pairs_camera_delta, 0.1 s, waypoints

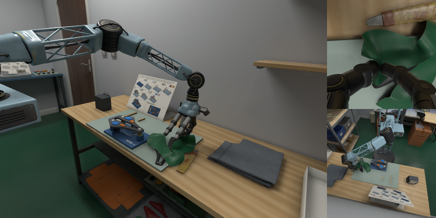R 117 125 881, -14 96 26, -69 9 -72, 0, tips 0 -16 177, 30 124 158, 0 7 176, -30 124 157. Base. Camera 514, 4 -93 -36

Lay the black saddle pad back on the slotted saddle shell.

position x=+4 y=+3 z=+8 rotation rx=+0.1 ry=+0.8 rz=+0.2 thumb thumb_x=+0 thumb_y=+7 thumb_z=-2 index index_x=+0 index_y=+1 index_z=-1 middle middle_x=+0 middle_y=-11 middle_z=-5 ring ring_x=+0 ring_y=+3 ring_z=-3 | base forward=+0 left=+0 turn_left=+0.0
